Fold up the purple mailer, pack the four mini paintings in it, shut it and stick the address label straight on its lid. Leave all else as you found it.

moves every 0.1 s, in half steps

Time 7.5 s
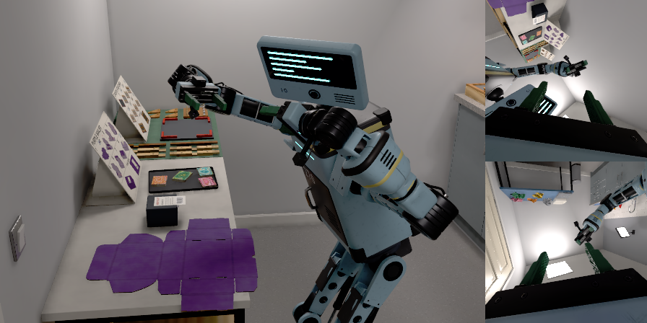C522 R478606615543509410590508544070e479634729 L516605578440511579436434460070e607649538

R459444509484524411500 L463452445585480485500
R448454515486520410500 L462458438585484485500
R440464521488518410500e490526536 L457468432584488481500
R436474525490516409500e493520536 L455478429584492478500
R432486530490514409500e494522538 L452488426584494478500
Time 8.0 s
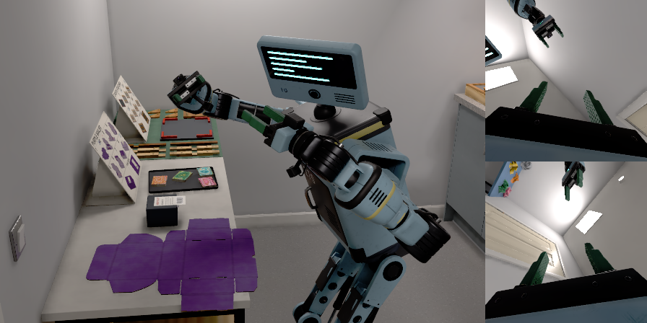C522 R463595620516471406571437531070e475642739 L505596560427465559437498422070e604663537

R426500532490512409500e495522536 L448502424583496476500
R426512535491510411500 L442514426583500473500
R429522535491510413500 L440522433580502473500
R439534532494508424500 L445530446568502477500
R454534528494506437500 L454530460555502480500
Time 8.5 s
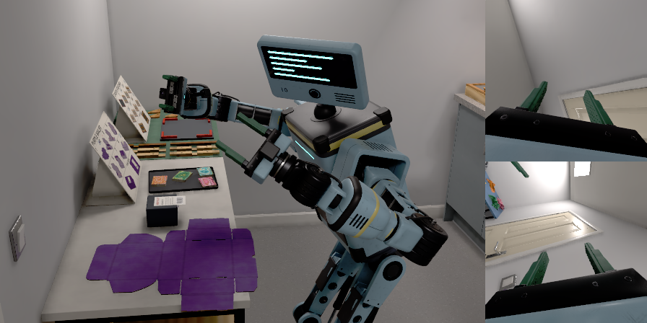C522 R444601630480466408507406534070e475647749 L490602542417451528445563446070e603665536

R458532525494508444500 L457532468551504481500
R463538524495508445500 L456536473548504480500
R467542523495506448500 L456540479547504479500
R468546525496506450500 L457542480545504480500
R473544524496506452500 L459542484542504482500
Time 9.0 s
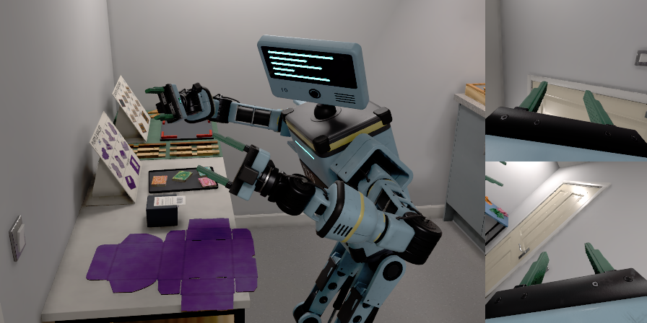C522 R435611636461476411466414538070e475651755 L479611536410458512456588480070e599664536

R480540520496506460500 L465540491535504483500
R488536517499506466500 L472536496529502485500
R488532517499506470500 L475532497527502486500
R488534517499504470500 L474534500526504485500
R489536516498504468500 L474532500525504486500
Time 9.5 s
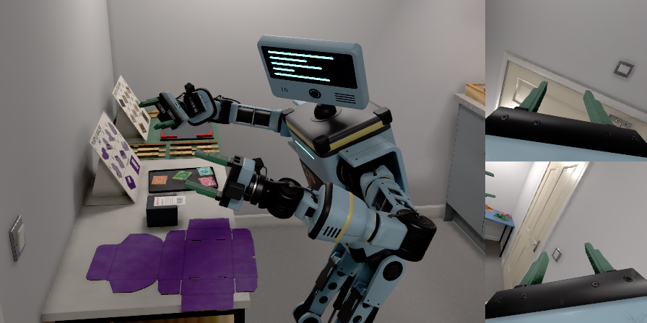C522 R430623641450491414439433543070e476653759 L470621535405470503471595511070e596662536

R490548523498508461500 L468546502534502481500
R490570533498512446500 L456570512546504472500
R495586539497514434500 L448584521554506465500
R505606549499518424500e509514534 L446598535561504461500
R515620559503522416500e511510537 L447614546564502452500
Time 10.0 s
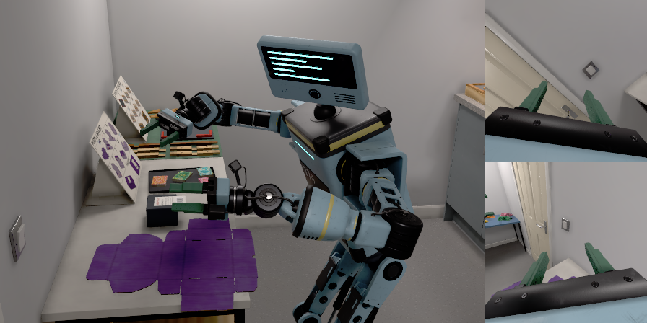C522 R430646652442523422419478554070e477658766 L457644540400501499500582557070e589661535

R530622565505526418500e514512540 L459618558563502448500
R543620568507528421500e514512537 L472616568561500445500
R555618571512530425500e515510536 L485618575556496439500
R563610575516530427500e516506533 L500616578551492435500
R573600580518530432500e517502535 L520612581546488432500
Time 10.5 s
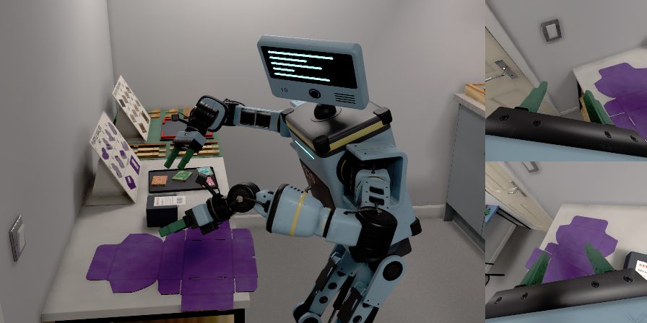C522 R444678672456569442440526576070e481661777 L453676560416553509529531591070e575661537

R579594585522530437500 L538612582541484425500
R583578587527530444500 L558598574531480423500e445488515
R586572590531530448500 L574588566524476420500e451482515
R571578592534530453500 L577584554514472421500
R550590590537530456500 L568588541504470421500
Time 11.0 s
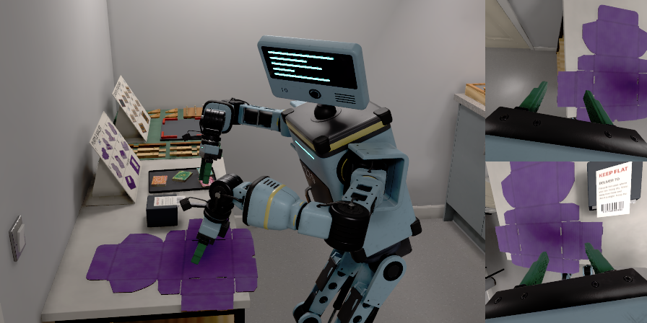C522 R464698695482594470476525594070e487662786 L469700577463592513515492599070e560659540

R526606576535526463500 L538602529497472434500
R505620559529520472500 L509618521495478451500
R499628534518510484500e502542499 L497626512495488471500e449538529
R500624513508504494500e502542496 L498620504497496490500e475540517
R501580504 L502576499
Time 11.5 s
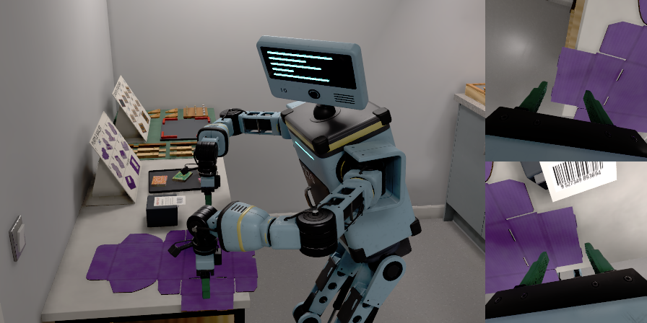C522 R467733709501600493495507600070e488673787 L474734582500600507495493600070e545667548

R500526500 L500526497
hold
hold
R500534500 L501532502
R501562502 L504562502
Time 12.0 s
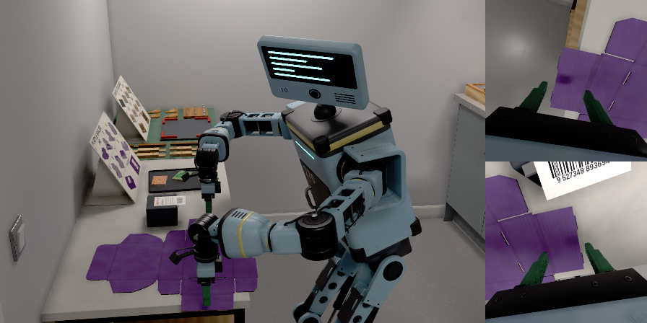C522 R467739709501600493495507600070e488675787 L474739582500600507495493600070e545670549

R501556502 L502560503
R498534501 L498536501500498500500
R498516501 L500518500
hold
hold
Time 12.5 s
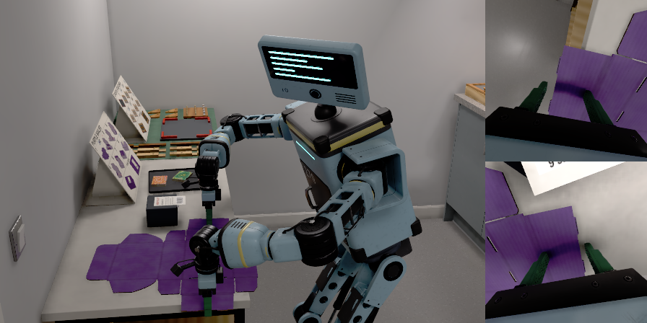C522 R467744709500600494495506600070e488679786 L475746582499600507494493600070e544674549

R500506497 L500500503
R501502494 L499496506
R500500490 L499496511
R501500484 L498496514
R501500482 L498498514
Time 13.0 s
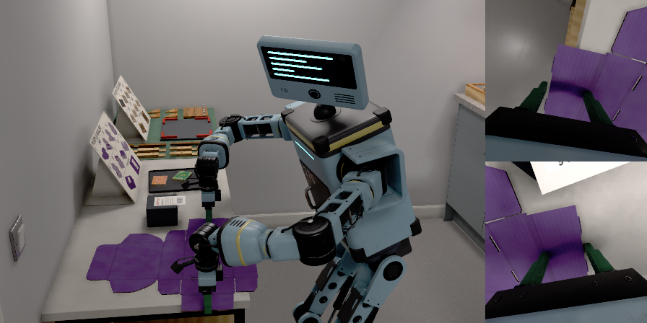C522 R467744707500600494495506600070e488679785 L474746585500600507494493600070e543674550

R502500483 L499500511
R501500489 L501500507
hold
hold
hold
R501486492 L499486508
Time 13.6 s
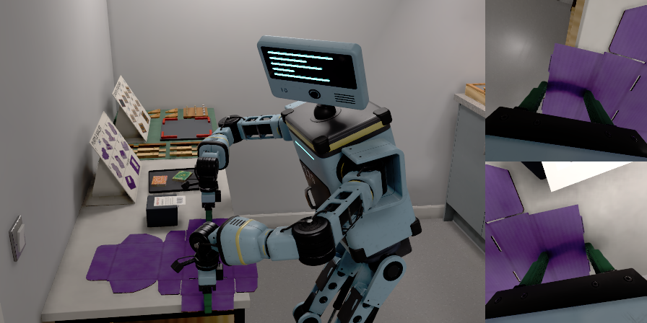C522 R467744706500600495495505600071e487680783 L475745585500600506494494600071e543674550

R501472489 L499472511e499482498
R501462484496498501500 L499462516
R501460479 L500462520
R502462473e487480487 L500464526
R502466470 L498466530
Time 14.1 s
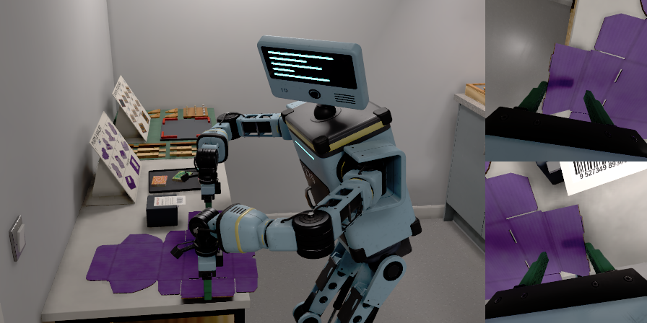C522 R467734703500600495495505600072e485676782 L474735588499600505494495600072e542669550

R502470470 L499474531504502499500
R501478479 L499482521
R499492518 L500492480
R497498561 L502496440
R500500548 L504500454
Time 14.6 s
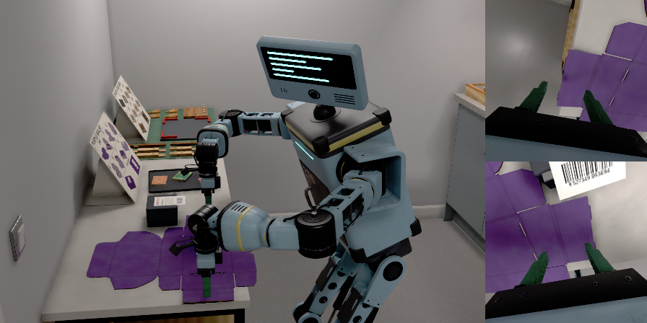C522 R467731706500600493494507600070e487673785 L474732585500600507495493600070e544668549

L502502483
R498500501
hold
R498506504 L501504504
R488532524500498500500 L502532526500496500500e491506507
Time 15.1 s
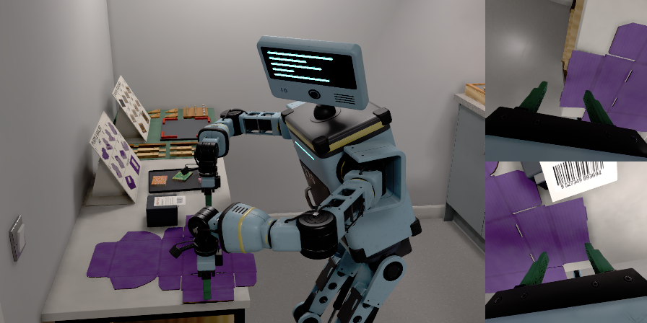C522 R467732709500600493494507600070e488673787 L475733584500600507494493600070e545669548

R478560543500496500500 L503562546500494500500
R484562528 L499562538
R496548501500498500500 L498546524
R502520483 L498520517
R502498480 L499498518
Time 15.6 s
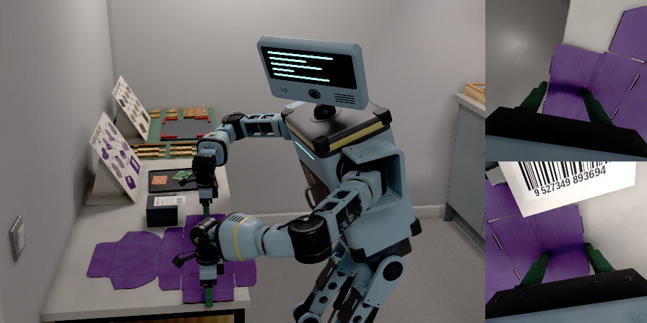C522 R464744712501600493492507599071e490678789 L475745592500600507492493599071e541674552

R501478484494500499500 L499478516506500501500
R501466484487500500500 L498466517514500502500
R502450476480500500500 L498452524520500502500
R503436468476500498500e505478514 L499438531522502503500
R504430459480500498500e496476501 L497430538520502502500
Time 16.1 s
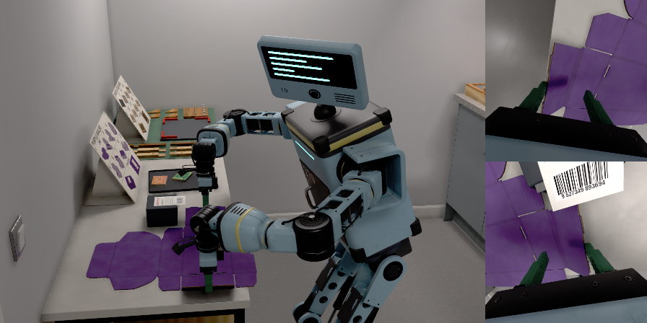C522 R464731708501598480493520598071e491675791 L474732597498598520492480598071e543671550

R503428455486500498500e487478487 L496428544513500500500
R504430449 L496432551
R504438444500500500500 L496438556500500500500
R506448439506500501500 L495448559494500499500e466468524
R505454438508500501500 L495454559492500499500e461466531
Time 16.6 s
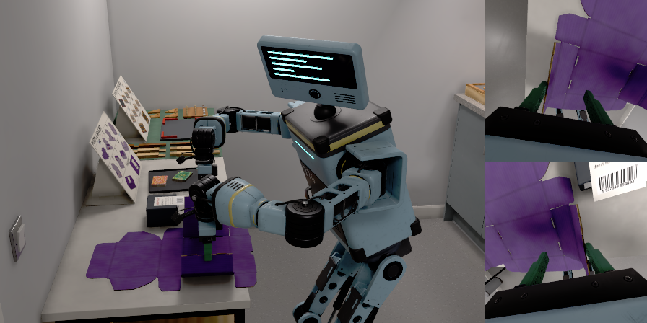C522 R466714693501598480492520598070e484669781 L473716611498598520492480598070e537664553

R506462432513500500500 L496462566489500499500e455470540
R506472429516500501500 L494472571486500498500e450474549
R505482428514500502500 L494482571486500498500e449478555
R504490434511500501500 L496490566487500500500e455482553
R502494458507500502500 L498494542493500501500
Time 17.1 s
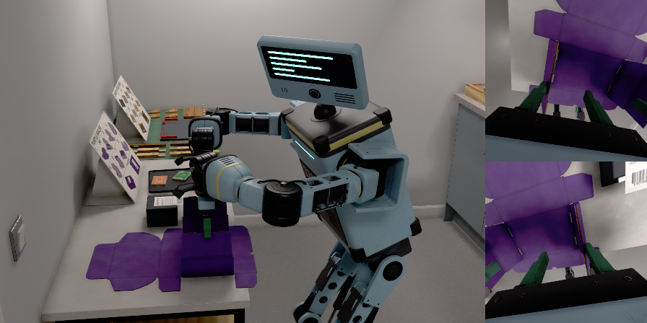C522 R467709675501600493492507599070e475663757 L472710630499600507492493599070e524657567

R502498486503500500500 L500498513497500500500
hold
R499500506 L499500496
R497498532 L501498469
R495494559 L503496439
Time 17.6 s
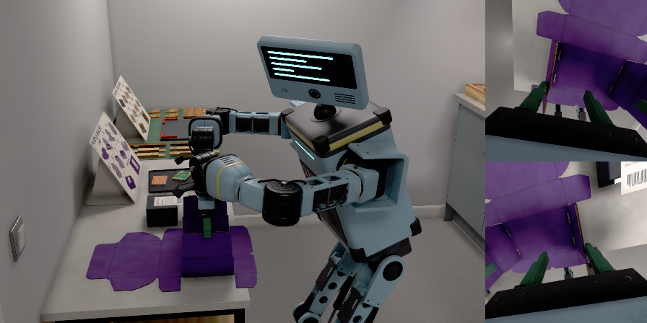C522 R467708679500600493493507599070e475663758 L472709625499600507492493599070e524656566

R495492572 L506494427
R488494570 L499494430
R449504545e510496533 L456502450
R405516518e499500496 L410514469e464504538
R387526507e490508475 L392526478e448508561
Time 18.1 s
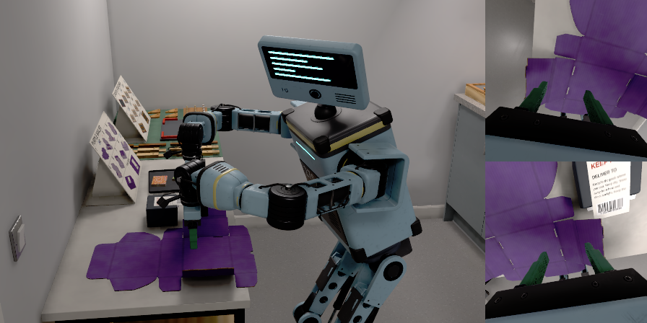C522 R456708691501600493492507599070e478663769 L463710611500600507492493599070e526658564

R394536504e490514467 L394536481e448516566
R428566502e492528473 L427570488e461534554
R460586501e498538484 L461586495e479542534
R483562498 L483562498
R496522498
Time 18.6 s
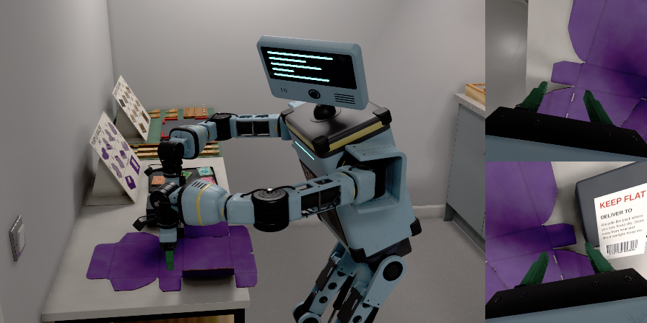C522 R438724691501600493492507599070e476670763 L446725608500600507492493599070e517665576

hold
hold
R501508472500498500500 L501510514
R499522447500496500500 L500524526500498500500
R501556462 L499558518
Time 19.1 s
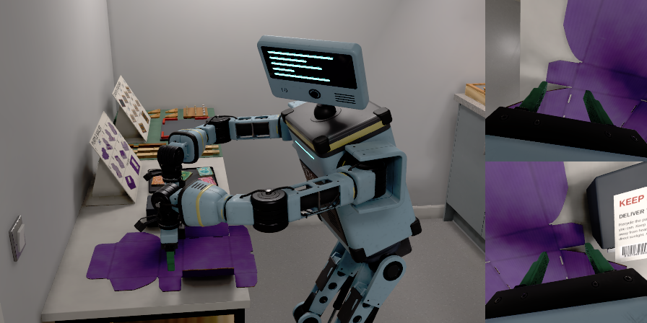C522 R438728685501600493491507599070e475671758 L446729611499600507491493599070e517667577

R500584487 L499584506
R500580500 L500578503
R500554500e503520498 L498552501
R501532502 L500532500
R502518499 L500518497
